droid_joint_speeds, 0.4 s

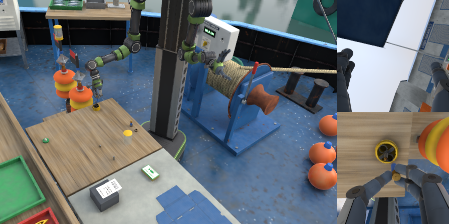R joints 27 -2 84 38 -88 80, 425 -329 896, -1 -4 -100, -35 -94 4, 1, tips 0 -8 145, 12 12 147, -12 9 146. L joints 44 -20 141 1 -35 -1, 403 524 1431, 59 55 58, 43 40 -81, 126, tips 0 75 145, 12 -74 147, -12 -74 147. Torso joints 838. Base. Camera 1811 741 2178, -73 -27 -63, -42 90 10

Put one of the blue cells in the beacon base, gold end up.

[-0.02, 0.02, -0.04, 0.00, 0.02, 0.00, 1.00, 0.000, 0.000, 0.000, 0.000, 0.000, 0.000, 0.000, 0.000, 0.000, 0.00, 0.00, 0.00, 0.00, 0.00, 0.00, 0.00, 0.000, 0.000, 0.000, 0.000, 0.000, 0.000, 0.000, 0.000, 0.000, 0.000, 0.000, 0.000, 0.000]
